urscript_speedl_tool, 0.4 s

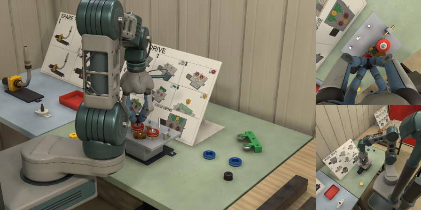R -69 664 1358, 0 100 0, -69 0 -73, 18, tips 0 -19 156, 17 0 157, 0 18 157, -20 0 157. Base. Camera 1631, 0 42 91, 100 1 0

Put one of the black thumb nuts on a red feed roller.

speedl(in_tool([-0.002, 0.002, 0.021, -0.02, -0.01, 0.00]), a=5)
rq_move(249)
set_thumb([0.000, -0.003, 0.002])
set_index([0.000, 0.000, 0.000])
set_middle([-0.003, 0.000, 0.000])
set_ring([0.000, 0.000, 0.000])
set_base([0.000, 0.000, 0.000])
